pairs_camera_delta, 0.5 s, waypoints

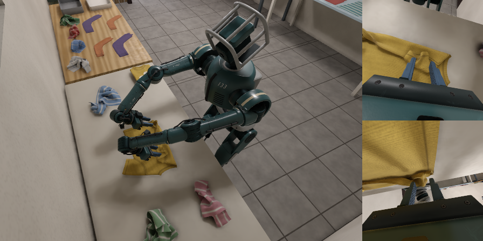R -184 10 1257, 69 15 71, -44 -69 57, 35. L -124 159 1115, 60 25 76, 44 70 -57, 35. Base. Camera 1879, 1 -64 -77

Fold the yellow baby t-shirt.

R: position x=-36 y=-9 z=-34 rotation rx=-6.1 ry=-9.2 rz=+8.1 | L: position x=-29 y=-6 z=-30 rotation rx=-4.8 ry=-7.9 rz=+6.5
